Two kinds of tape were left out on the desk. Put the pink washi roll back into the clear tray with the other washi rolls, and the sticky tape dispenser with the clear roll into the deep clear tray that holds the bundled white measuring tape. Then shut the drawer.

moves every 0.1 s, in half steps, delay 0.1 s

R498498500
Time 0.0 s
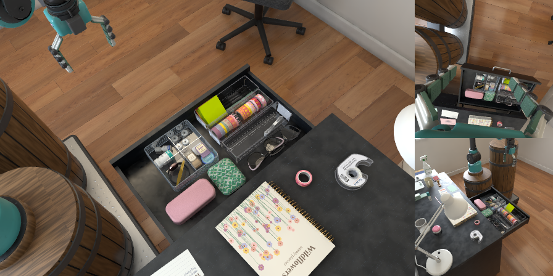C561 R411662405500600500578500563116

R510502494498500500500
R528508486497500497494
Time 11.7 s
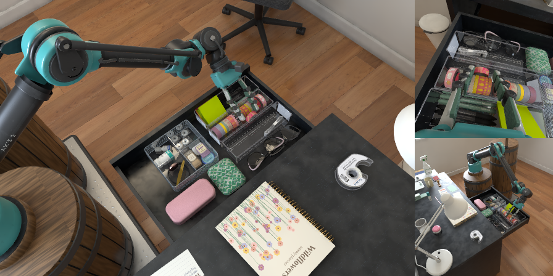C561 R513737407547568443423500436046

R498476500
R500448498500500500530
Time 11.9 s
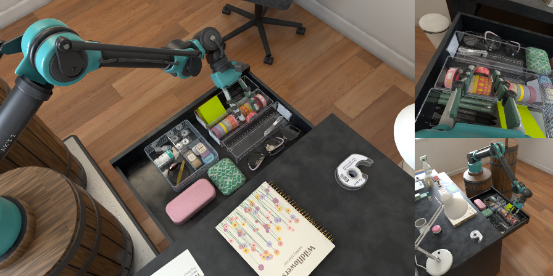C561 R513737407547568443423500436046

R509416488
R521392472500500500540
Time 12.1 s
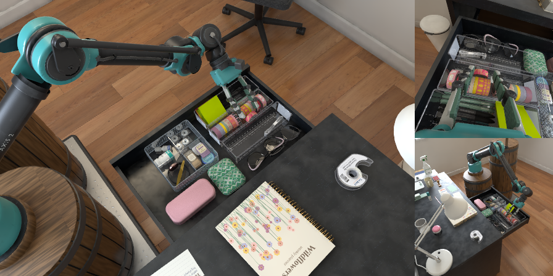C561 R513730407546568443423500436046

R535386457500498498540
R549396444500494498540
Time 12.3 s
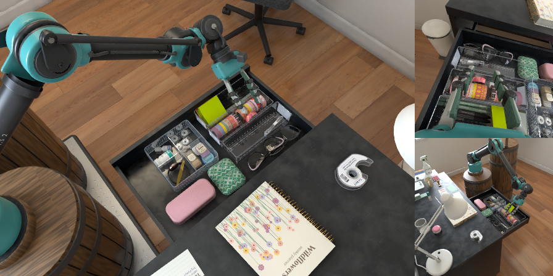C561 R516718403546568443423500437052

R567426428499490498540
R582456415499486498540
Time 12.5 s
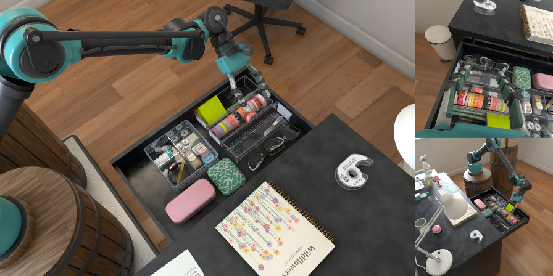C561 R520710399547568444424500435070

R592480409497482497532
R595494406497480497500
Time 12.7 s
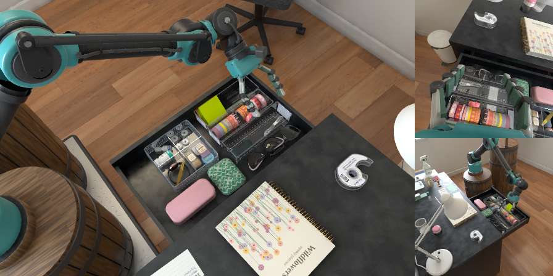C561 R531704388551568447428500431100

R595500406499480496500
R595500406499482496500
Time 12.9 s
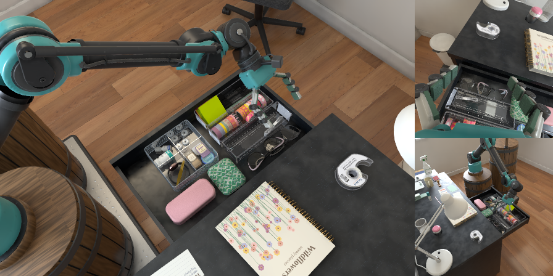C561 R542704378555567450433499426116

R595500408499482498500
R596502408499480498500
